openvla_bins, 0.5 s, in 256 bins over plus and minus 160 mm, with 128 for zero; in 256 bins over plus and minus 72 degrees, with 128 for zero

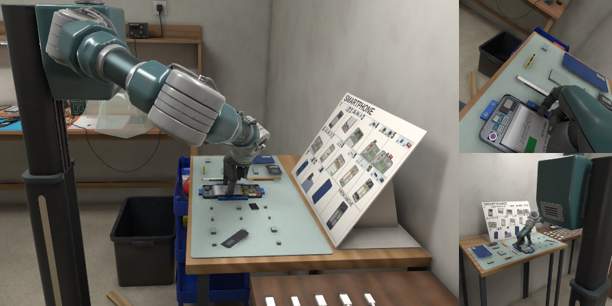R -9 102 1036, -18 93 32, -8 -33 94, 35, tips 15 13 113, 16 81 114, 7 45 62, -11 43 57, -22 42 51. Base. Camera 1306, 2 -94 -33

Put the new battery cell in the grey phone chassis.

128 126 127 128 128 128 97 128 120 131 127 136 131 128 128 128 128 128 128 128 128 128 128 128 128
